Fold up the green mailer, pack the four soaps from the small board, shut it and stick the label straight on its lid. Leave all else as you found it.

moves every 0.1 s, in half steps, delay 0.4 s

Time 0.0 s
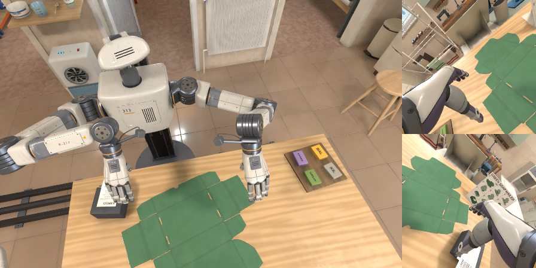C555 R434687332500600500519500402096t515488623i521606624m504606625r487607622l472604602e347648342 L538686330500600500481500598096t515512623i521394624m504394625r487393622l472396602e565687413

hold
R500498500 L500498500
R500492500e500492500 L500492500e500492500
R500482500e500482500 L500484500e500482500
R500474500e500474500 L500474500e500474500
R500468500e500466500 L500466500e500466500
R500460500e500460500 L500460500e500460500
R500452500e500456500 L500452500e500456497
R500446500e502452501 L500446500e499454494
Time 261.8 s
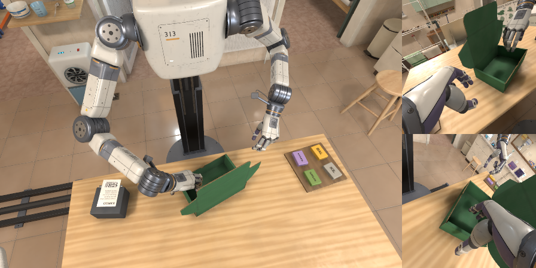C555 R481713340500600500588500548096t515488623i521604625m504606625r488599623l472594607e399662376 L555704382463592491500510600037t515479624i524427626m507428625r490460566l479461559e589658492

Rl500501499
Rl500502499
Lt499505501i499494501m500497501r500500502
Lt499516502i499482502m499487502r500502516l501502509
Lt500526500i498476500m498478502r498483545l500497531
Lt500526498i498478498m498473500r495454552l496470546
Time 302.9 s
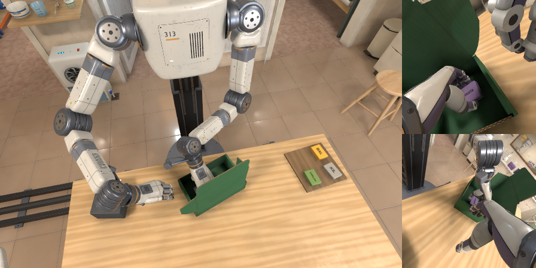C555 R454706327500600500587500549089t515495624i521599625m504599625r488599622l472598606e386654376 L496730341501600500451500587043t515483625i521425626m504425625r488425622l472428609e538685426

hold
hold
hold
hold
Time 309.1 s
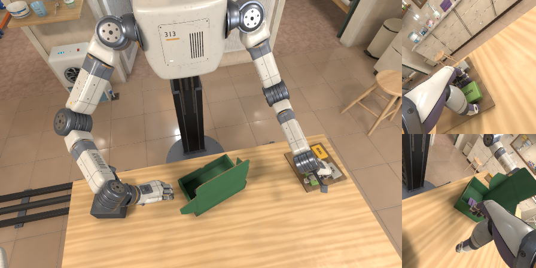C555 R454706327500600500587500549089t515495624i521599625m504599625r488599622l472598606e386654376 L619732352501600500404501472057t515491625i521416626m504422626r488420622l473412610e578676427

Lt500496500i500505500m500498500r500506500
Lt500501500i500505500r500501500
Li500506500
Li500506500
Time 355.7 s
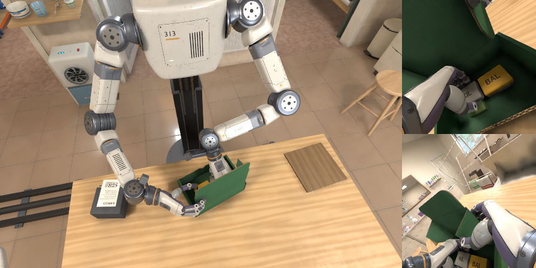C555 R495694324586524546547499412046t513513624i521574625m504574626r488574622l473576609e399673391 L514730349501600500454501589042t515487624i520430625m504430625r487430621l472435609e578663402

R510492503505500489500t503531491i499484495m500492497r500493498l500499500
R509494501505500489500t502523492i499480494m500489498r500495499l500496500
R507498500506500492500t500511496i500482494m500490499l500492500
R508496499504500495500t501511497i500481494m500492499r500498500l500492500
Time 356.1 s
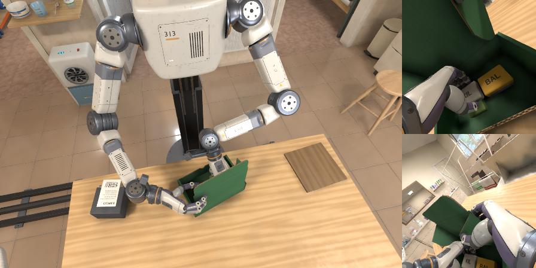C555 R497692325587516547547500412022t516530622i521565624m504568624r488569622l473570609e401674392 L514730349501600500454501589042t515487624i520430625m504430625r487430621l472435609e578663402

R510496500t501514495i500481493m500491498r500498500l500493500
R512498501t502518493i499481492m500491497r500498500l500498499
R509498504t502520492i499481492m500491497r500498500l501498499
Rm501491497r500498500
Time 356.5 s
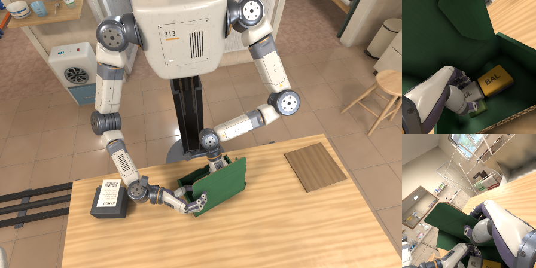C555 R498691325588509547547500412004t515540620i520557623m504560623r488564620l472563609e403676393 L514730349501600500454501589042t515487624i520430625m504430625r487430621l472435609e578663402

R506502509i503480492r500498500l500499500
R506502509
R506502509t503521491i501481491m500491496r500498500
Ri497484492r500497499
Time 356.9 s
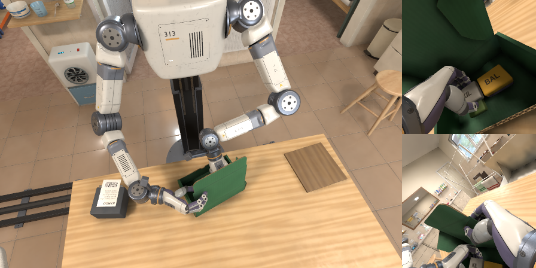C555 R499690325588509547547500412003t513539621i516556624m504558624r488561620l473562609e403676393 L514730349501600500454501589042t515487624i520430625m504430625r487430621l472435609e578663402

hold
hold
L500508503t500484498i500508498m500506498r500502500
L500502503t500501500i500501500m500501500r500501500
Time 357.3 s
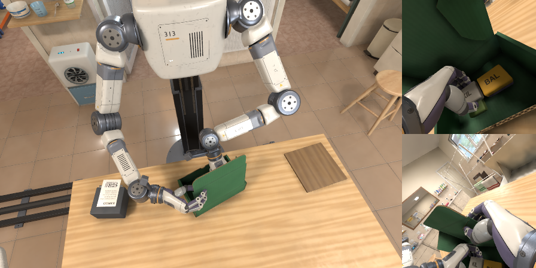C555 R498690325588509547547500412003t513538621i522554624m504557624r487561621l473562609e403676393 L514730349501600500454501589042t515487624i520430625m504430625r487430621l472435609e578663402

Rt504522491m501491495 L500500503t500502500i500498500m500498500r500498500l500498500
L502494501502504501500t500503500i500496500m500496500r500496500l500496500
L510460503506522502500t500506500i500487500m500488500r500488500l500486500
L517420507510540503500t500504500i500489500r500489500l500485500e565440488
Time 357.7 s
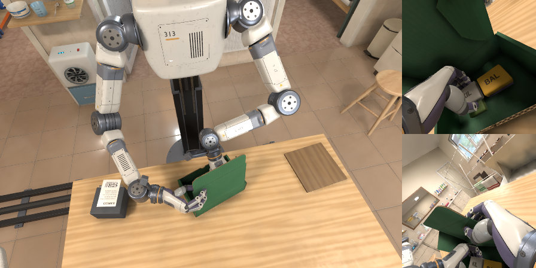C555 R499690326588509547547500412003t513538621i526553624m504557624r487560621l473562609e403676393 L514729349501600500454500589044t515488624i520429625m504429625r487429622l472435609e579663402

L513396527511540505500t500499500i501493500l501489500e569434491
L503390544509528504500t500496500m500497500l501495500e552446493
Ri494484492m500490495l501499500 L491388546505514504500l501496500e528462488
L484384535503506502500l500497500e509468477
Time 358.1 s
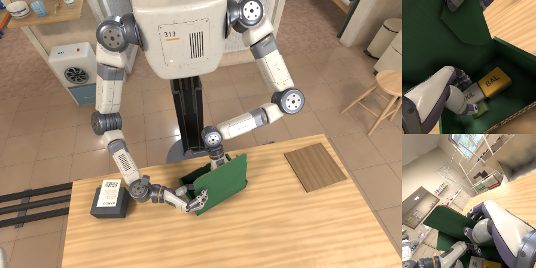C555 R499690326588509547547500412003t514537622i526553624m504557624r487560620l473561609e403676394 L516722350500600504467496594060t515494624i520418625m504420625r487419622l472422609e585658401

L481380523505500504500e496468468
Ri492484491 L481376513506500505500e487466461
L481376509505500504500e481462454
Rt505526490i494480491m501487494l499499500 L483378503505498504500e480444446
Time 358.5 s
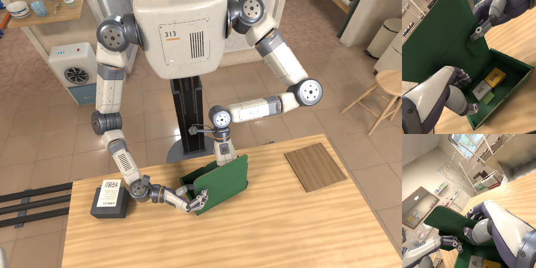C555 R499690326588509547547500412002t514537622i528552624m504556624r488559620l473561609e403676394 L515699358498600507480492598058t515490624i521417625m504417625r487417622l472415609e593649399

Ri500482493 L490386480508498506500e496412445
L497398450512498511500e507402456
L507418419512496514500e515424476
Rt506527488i498482491l500499500 L516444397514496515500
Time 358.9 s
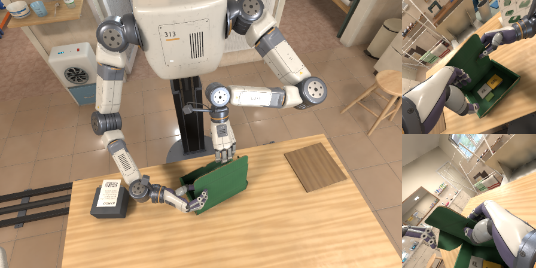C555 R499690326588509547547500412003t512537622i519553624m503556624r488559620l473560609e403676393 L511674360495599510479489597058t515490624i521417625m504417625r487417622l472414609e590640390

L525472382514496515500
L526496380511494515500
Ri498481491m502487493l500498500 L522516385508488513500
L513536401502480511500
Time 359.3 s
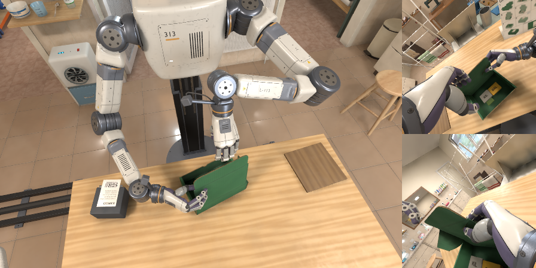C555 R499690326588509547547500412003t513537623i522553625m503555624r488558620l473559609e403676394 L512657346486597518479479596058t515490624i521417625m504417625r487417622l472414609e592625384

L496562440495464506500
Ri501483492m499488493 L483576480490452503500e476542499
L482558501492464501500e484530501
hold
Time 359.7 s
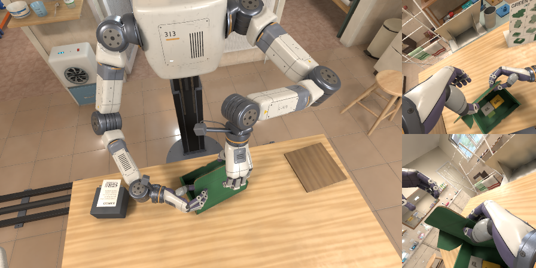C555 R499690326588509547547500412002t513536623i519553625m506555624r488558620l472558609e403676394 L516659323475594523474471592058t515490624i521417625m504417625r487417622l472414609e589626382

hold
hold
hold
hold
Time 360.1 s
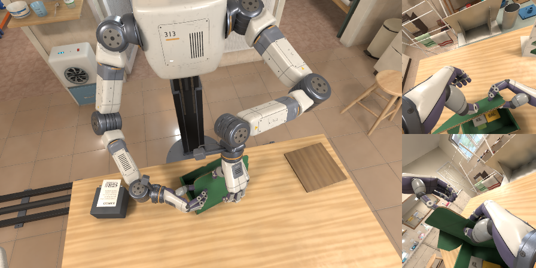C555 R499690326588508547547500412002t512536623i517553625m504554624r488558620l472558609e403676394 L513669320469594512454474585058t515490624i521417625m504417625r487417622l472414609e585631382

L499502502
hold
Rt508527488i503484492m501487492l499499500
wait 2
Rt507527488l500498500 L495500516492502497500
L491498533486504492500
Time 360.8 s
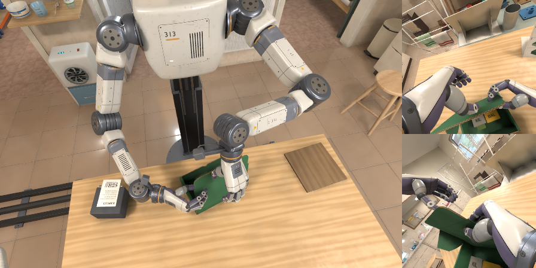C555 R499690326588509547547500412002t512536623i517553625m504554624r488558620l472558609e403676394 L513669321470594512454474585058t515490624i521417625m504417625r487417622l472414609e585632382

L488498543483506490500
Rl499497499 L485500544483506490500
L481508546489504495500
L480516547
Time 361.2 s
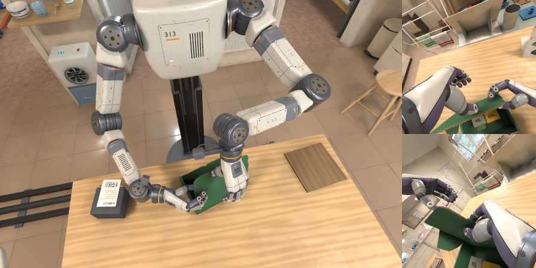C555 R499690326588509547547500412002t513536623i517552624m506554624r488558620l472557610e403676394 L513669322471595509455478586058t515490624i521417625m504417625r487417622l472414609e586632383

Ri502487494 L480526545t498507500
L482532539t498510500
L489524525t497512500
Lt497514500
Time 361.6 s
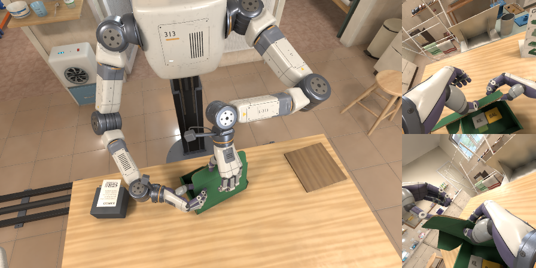C555 R499690327587509548548500412003t512534624i517550623m506552623r488558620l471557609e403676394 L510669331477597500456489589051t516483624i521417625m504417625r487417622l472414609e586634384

Rt508531486i503489495 L498506503t497514500
Lt498513500
Lt498511500
Ri498491496m499489493l499496499 Lt499509500
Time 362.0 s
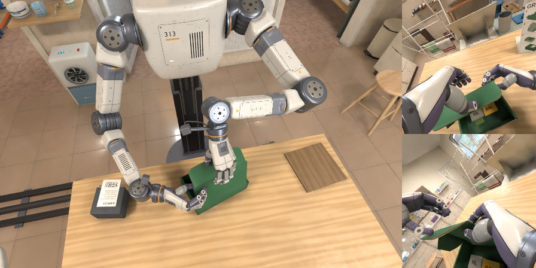C555 R499690327587509548548499412003t512533624i517549623m506552622r488558620l471557609e403676394 L507673337476597500456489589052t516484624i521417625m504417625r487417622l472414609e586637385

hold
Lt500505500
Lt500502500
Rt506529487i498488494m501489493l501498500 Lt501495500
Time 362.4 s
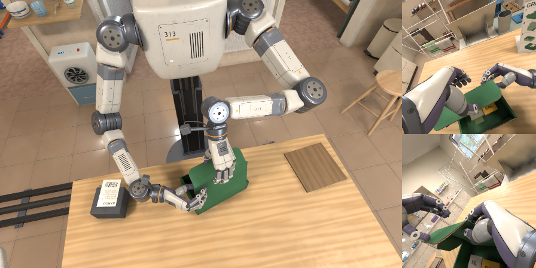C555 R499690327587509548548500412002t513533624i523549623m506552623r488558620l472557609e403676394 L507674337476597501456489589060t514492624i521417625m504417625r487417622l472414609e586637385

Lt501493500
Lt501493500
Rm497488492l501497499 L500492500e502490497
L501472498e501480491
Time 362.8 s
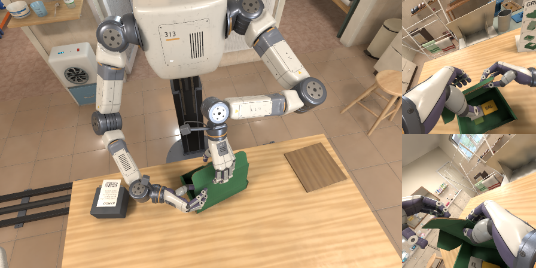C555 R499690326588509547548500412002t513534623i522551624m504553623r488558620l471555609e403676394 L507674337476597501457488589066t514497624i521417625m504417625r487417622l472414609e585638385

L504454495e501474488
L510450483
L515460469
L523480455503502502500
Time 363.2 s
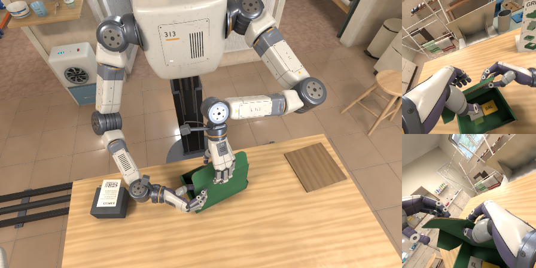C555 R499690326588509547547500412002t514534623i521551624m508552622r488558620l473554609e403676394 L507673337476597501457489589058t515490624i521417625m504417625r487417622l472414609e586636384

L524502453
Rt506529487l502498499 L520528465
L511540485
L502534501500500500500
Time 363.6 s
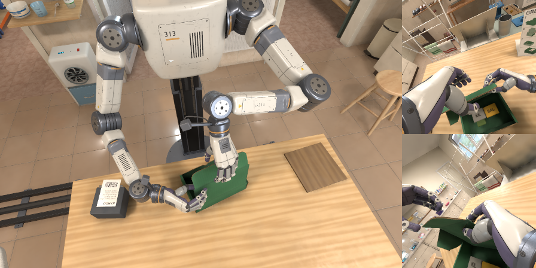C555 R499690326588509547547500412002t514534623i521551624m508552622r488558620l473554609e403676394 L509664333476597501457488589058t515490624i521417625m504417625r487417622l472414609e587631383

L493518512
Rt506529487l501500500 L488512523
L485514531e499506502
L485520531504500501500
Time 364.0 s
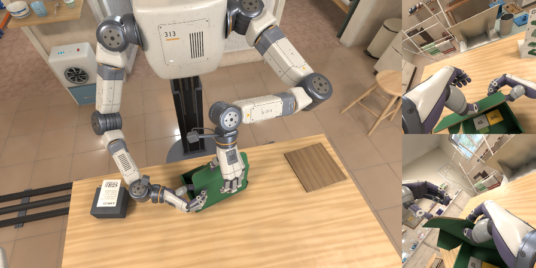C555 R499690326588509547547500412002t514534623i521551624m508552622r488558620l474554609e403676394 L512670327475597503458487590058t515490624i521417625m504417625r487417622l472414609e588634385

L489522525t501504500
Lt501506501
L496508505t501508501
Lt501509501
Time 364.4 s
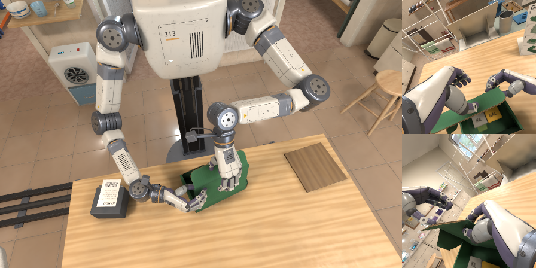C555 R499690327588509547548500412002t514534624i521550624m508552622r488558620l474554609e403676394 L510672332475597503457487590054t515485624i521417625m504417625r487417622l472414609e587635385

Lt501509500
Rt508530487i499490495 Lt501509500
L499504502t501510500
L498512506502500501500
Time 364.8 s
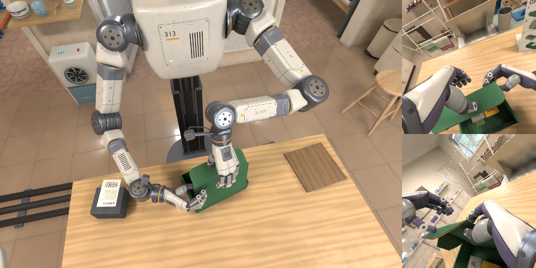C555 R499690327588509548548500412002t514534624i521550624m508552622r488558620l474555609e403676394 L509674334475597504457485589053t515485624i521417625m504417625r487417622l472414609e587636385

L497522510t500510500
L496532512505500504500
L495538511508500503500
L498540506512500504500
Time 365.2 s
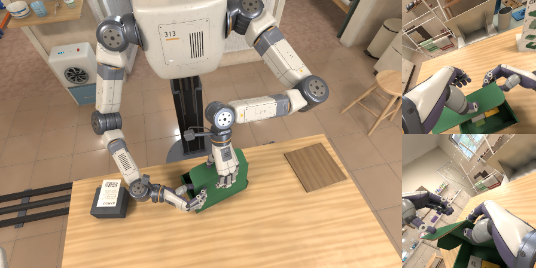C555 R499690327587509548548500412002t514533624i522550623m508552622r488558620l474555609e403676394 L509675334475597505458485589056t515488625i521417625m504417625r487417622l472414609e587636386

L498540503515500506500t499504499
L500538500519500509500t498501499
L501534498520500510500t498499500
L502532497522500511500t498497500
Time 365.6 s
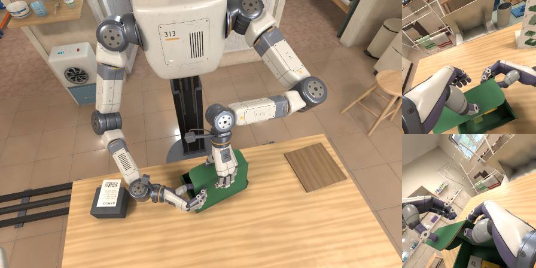C555 R499690327587509548548500412002t514534624i522550624m508552622r488558620l474555609e403676394 L508680336473596509458480589062t516494625i521417625m504417625r487417622l472414609e587640387

L502532497522500511500t498496500
L501524498515500506500t499495500
Ri498491496m497489494l501498499 L501514498508500503500t499498500
L502506501t500493501i500503500m500502500r500501500l500506500
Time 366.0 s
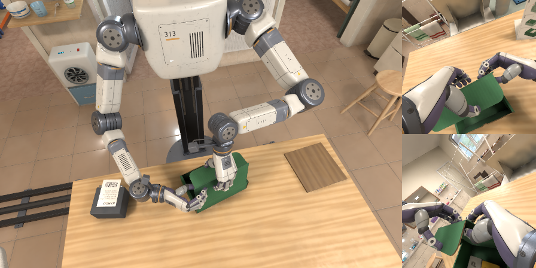C555 R499690327588509547548500412002t514534624i522550624m508552622r488558620l474555609e403676394 L507687337467592521460466585064t515496624i521417625m504417625r487417622l472414609e586642389

Lt500491501i500504500m500503500
Rt508530487i499489495 Lt500491500
Lt500493500r500502500
Lm500503500
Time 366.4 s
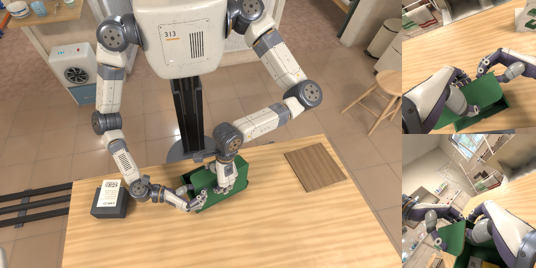C555 R499690326588509547548500412002t514534624i521551624m509552622r488558620l474555609e403676394 L507690336462588530462456581063t515494624i521417625m504416625r487416622l472415609e586643389

hold
R502502501499502502500t505520493i500492497m497491495l500499499
R514506505498504506500t501505499i500498499m499498499l500499500
R519512509496506509500t500499500i500502500m501502500r500502500l500502500
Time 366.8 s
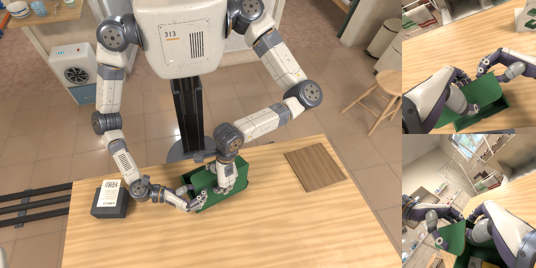C555 R499690326588509547547500412002t514534624i520551624m508552622r488558620l475555609e403676394 L508690336462588529462456581059t516491625i521418626m504417625r487417622l472420609e586643389

R510516507497504508500t500497500i500504500m502504500r500504500l500504500
R494516501t500495500i500510501m502507501r500507501l500508500
R487514498t500483499i500522501m501519502r500517501l499517501 Li500503500m500504500l500501500
R487512498t500478499m498522502r500515502l498521501 Lm500503500
R487508501t500481499i500517501m498512501r500513501l499516500 Lt501495500i500502500m500502500r500501500
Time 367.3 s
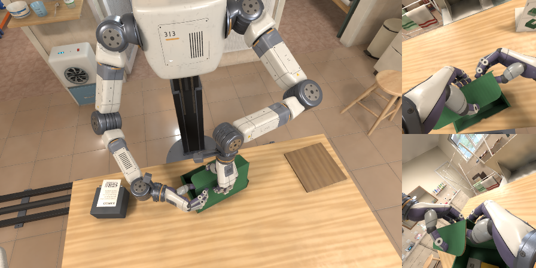C555 R501691327589513545545499411007t515531624i520552624m508554622r488559620l475556609e403676395 L508690337463588530462456581059t515491625i521418625m504417625r487417622l472420609e586643389

R486506499t500488499i500510501m499508501l499510499 Lt501496500i500501500
R484506498m497504500 Lm500501500
R482506497t501499500i500503500 Lt500497500
R481506496t500506501m498501500r500501500 Li499500500
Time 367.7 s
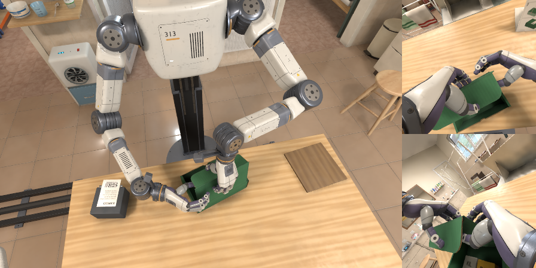C555 R499694327589514544545500411047t515512624i520572625m508575625r488576622l473576610e402676395 L508690337463588530462456581058t515492625i521419626m504418625r487418622l472421609e586643389

R480506493t500508501
R479506492t500507501
R480504493 Lt501495500i500501500m500502500
R484504491t500502500
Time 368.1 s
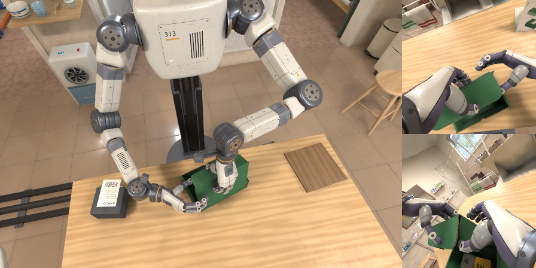C555 R496695327589514544545500411061t515504623i521580626m505580625r488580622l473583609e401676396 L508690337462588530462456581059t515492624i521419626m504418625r487418622l472421609e586643389

R481504486t500502500
R462500477
R438500470e478484486
R414500459e474478478 Le502494497
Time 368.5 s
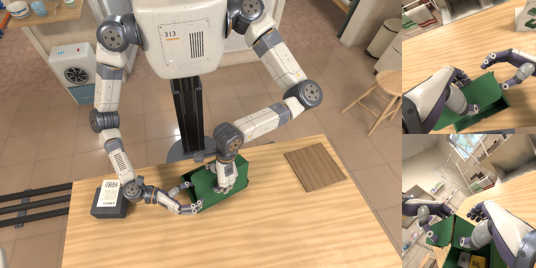C555 R492696325589514544545500411053t515512624i521580625m504580625r488581622l473583609e400676396 L508690337462588530462456581059t515492624i520419626m504418625r487418622l472421609e586643389

R410500457e478478476 Lt500495500
R443500473e489486485
R480500490
hold
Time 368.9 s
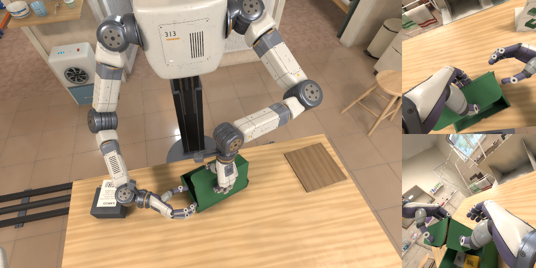C555 R482696320589514544545500411052t515513624i521580625m504580625r488581622l473583609e397673393 L508690337462588530462456581059t515492624i521419626m504418625r487418622l472421609e586643389

hold
L495508516488496493500t500496500
L490514535475494487500t501491500i500503500m500502500
L487518542467496484500r500501500
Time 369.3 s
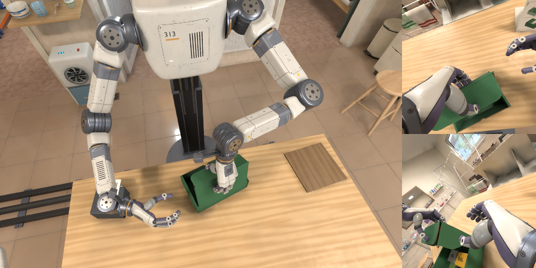C555 R472696315589514544545499411052t515513624i521580625m504580625r488581622l473583609e395671391 L508690337463588530462456581059t515493624i521419626m503418625r487418622l472421609e586642389

L486520539467498484500m500503500
L486522537469498485500t500492500
L485524534472498484500m500504499
L486526532470500483500
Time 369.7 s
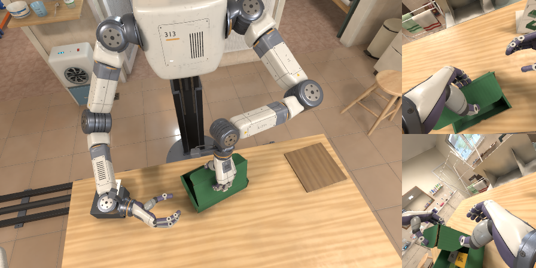C555 R472696315589514544545500411052t515513624i521580625m504580625r488581622l473583609e395671391 L506692340467593519458468585058t515492625i521420626m504418625r487418622l472421609e586645390

L488530531470500483500r500502500e476524502
L488530531469500485500e473524503
L487532528469498485500e469528505
L488534526469498485500e467532508
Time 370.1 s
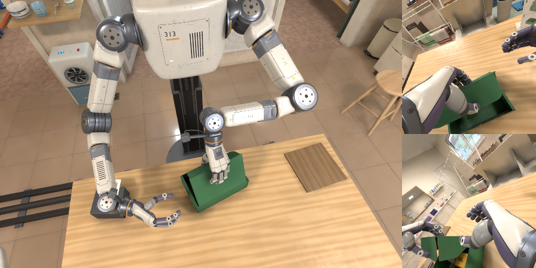C555 R472696315589514544545500411052t515513624i521580625m504580625r488581622l473583609e395671391 L503695346478598497455492589056t516490625i521420626m504418625r487418622l472421609e583650392

L491536523471498486500i500502500e465530507
L492536521473500486500
L493532517475500487500m500503500
L497522510483500493500t499494499
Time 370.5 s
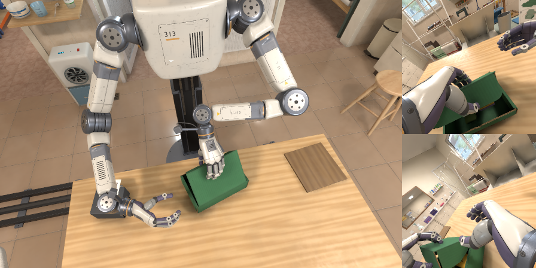C555 R472696315589514544545500411052t515513624i521580625m504580625r488581622l473583609e395671391 L501701351489596476456517588055t516490625i521420626m504419625r487419622l472421609e577655392

L500510503
Lt499493499i500504499m500505499l500502500
Lt499494500i500503500m500503500
Lt499496500i500502500r500501500
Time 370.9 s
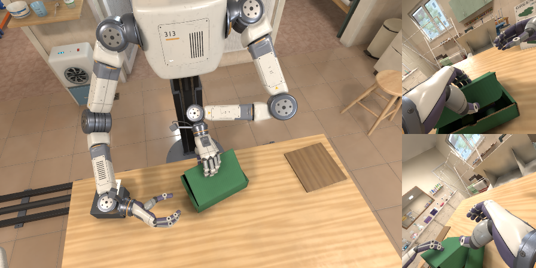C555 R472696315589514544545500411052t515513624i521580625m504580625r488581622l473583609e395671391 L499706355498591459458537583055t516489625i521420626m504419625r487419622l472421609e572660393

Li500501500
R473502503488500499500t500511500i500490500m500490500r500490500l500494500 L499508502497498498500t500497500m500502500
R426506510468498496500t500509500i500495500m500498500r500494500 L496518505492498494500t500498500i500500499
R385508518452498495500t500503500i500497500m500497500l500495500 L494526508488500493500
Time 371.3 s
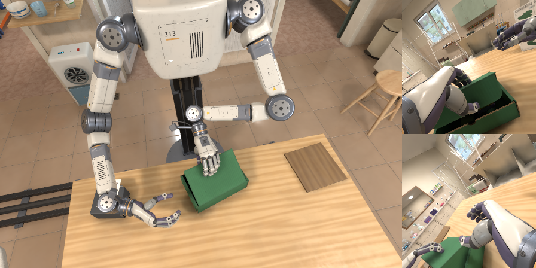C555 R472696315589514544545500411052t515513624i521580625m504580625r488581622l473583609e395671391 L499707355498590457459538583054t515489624i521421626m504419625r487419622l472423609e571660393

R375506525446500495500t500503500i500496500m500496500r500496500l500495500 L494526508489500495500t500496500i500501500
R392506535452512502500t500510498i500493499m500495499 L496524505492500497500t500492500i500503501m500504500
R416508547459528512500t500503500i500497500m500496500e442502604 L499520502495500496500t501490499i500504500m500505499
R437508558464540518500t500509498i500495499m500497499 L496510499503500502500
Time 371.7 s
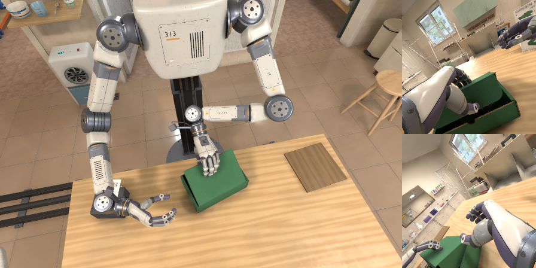C555 R463697316589519543545486412038t515521624i521574626m504575625r488574622l473577609e393671394 L499709356500589454459542581056t515491624i521421625m504419625r487419622l472423609e569662394

R444506563465544521500t500497500i500501500m500501500 L485496497516500509500t500492500m500504500r500501500e498494493
R447506563466546520500t500497500m499500500 L484492498528500513500t500495500i500501500m500503500e509488491
R448508561466546520500t500495502 L494496501539500518500t501498500i500499500e526486499
R450510562467546521500t500498501 L508506506542500521500t500501500
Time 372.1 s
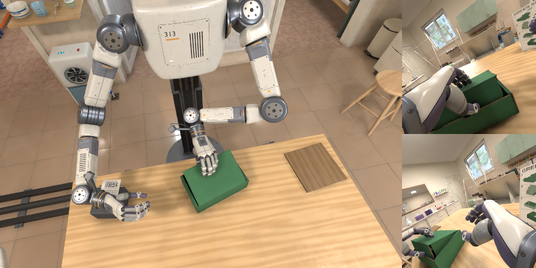C555 R443699323591534522536460416029t515526624i521569625m504571625r488570622l473573609e382671413 L498713357503586450461547579054t515489624i521423625m504419625r487419622l472423609e567664395

R450508562467546521500 L516512509540500520500t500503500i500496500m500501499r500499500l501494500
R451510563466546520500 L518518513533500516500
R451512563466546520500 L517518510525500513500l500495500
R451514561466546520500 L512520507516500509500m500500501e522492507
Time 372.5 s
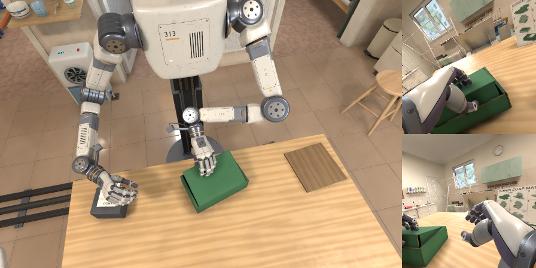C555 R431701334586548483516443420031t515524624i521570625m504570625r488570622l473573609e383672442 L495712357493595468456526586049t516484624i521423625m504418626r487420622l472423609e571661395

R452514559467546521500 L506522502
R455514559467546521500e625506547 L503518500
R456514557466546520500e602498533
R456516557466546520500e575494523 L500508500503500500500r500499500
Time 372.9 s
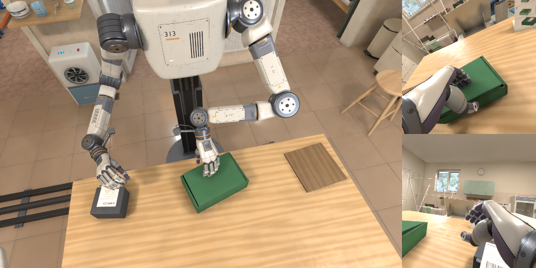C555 R420703346567551445501426433031t515524624i521570625m504570625r488570622l473573609e404675464 L498715360482598488455503589052t515487624i521420625m504419625r488419622l473417609e578660398

R455516554466546520500e554494515
R461520543477542521500e535494513
R474526526499534522500e517488520
R491534506523524519500e494478532 Lm499498501
